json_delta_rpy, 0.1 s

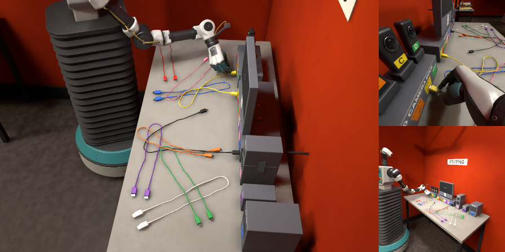R 578 -374 39, 55 -21 -81, -42 -91 -5, 0, tips 15 37 124, 16 57 126, 6 43 74, -9 40 66, -21 39 60. Base. Camera 16 -1612 1089, 19 65 -73, 96 -28 0

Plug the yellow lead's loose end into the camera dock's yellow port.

{"arm": {"position": {"x": 1.8, "y": -0.8, "z": -0.3}, "rotation": {"roll": 0.3, "pitch": -0.6, "yaw": -0.7}}}
